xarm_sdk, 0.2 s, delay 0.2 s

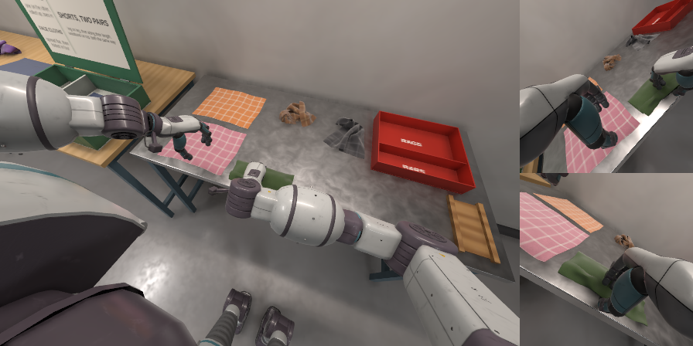R 476 192 32, 17 3 -98, 98 10 18, 32, tips 21 32 153, 30 84 155, 6 84 155. L 457 407 163, 7 -3 -100, -96 26 -8, 60, tips 22 -18 153, 30 -98 154, 6 -98 154. Base. Head 24 57. Camera 156 28 671, 49 22 -84, 41 -91 0
right.set_servo_cartesian([475.6, 192.4, 32.2, 169.8, -0.6, 96.1])
right.set_gripper_position(229)
right.move_thumb(21.0, 31.8, 153.4)
right.move_index(29.8, 84.1, 154.8)
right.move_middle(5.8, 84.3, 154.5)
left.set_servo_cartesian([457.4, 407.0, 163.2, -175.5, -0.3, -104.9])
left.set_gripper_position(429)
left.move_thumb(21.6, -17.6, 153.0)
left.move_index(30.0, -97.9, 154.4)
left.move_middle(5.7, -98.1, 154.4)
base.move(0.0, 0.0, 0.0)
head.move(24.1, 57.4)

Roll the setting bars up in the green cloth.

right.set_servo_cartesian([455.8, 189.9, 23.9, 170.1, -0.5, 96.3])
right.set_gripper_position(231)
right.move_thumb(21.1, 32.3, 153.5)
right.move_index(29.8, 84.5, 154.8)
right.move_middle(5.7, 84.8, 154.5)
left.set_servo_cartesian([457.1, 407.0, 163.0, -175.5, -0.3, -104.8])
left.move_thumb(21.8, -18.1, 153.0)
left.move_index(30.0, -97.8, 154.3)
left.move_middle(5.8, -98.1, 154.3)
head.move(24.0, 57.3)
